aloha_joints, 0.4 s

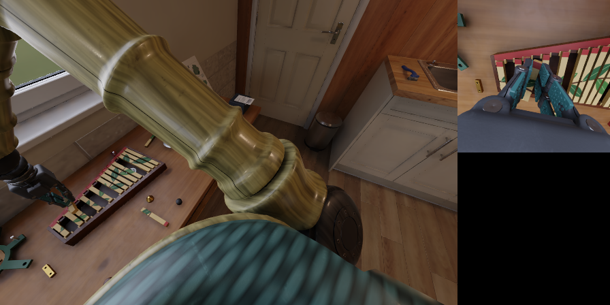R joints 132 -15 30 92 -21 -42 44, 710 172 843, 2 -1 -100, 6 -100 2, 16. Torso joints 549. Base. Head -46 49. Camera 104 -55 1394, 46 -47 -76, -72 -70 0
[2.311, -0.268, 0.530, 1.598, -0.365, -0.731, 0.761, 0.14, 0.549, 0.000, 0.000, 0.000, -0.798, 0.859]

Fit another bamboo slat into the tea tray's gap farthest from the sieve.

[2.255, -0.265, 0.636, 1.581, -0.495, -0.759, 0.710, 0.08, 0.549, 0.000, 0.000, 0.000, -0.798, 0.859]
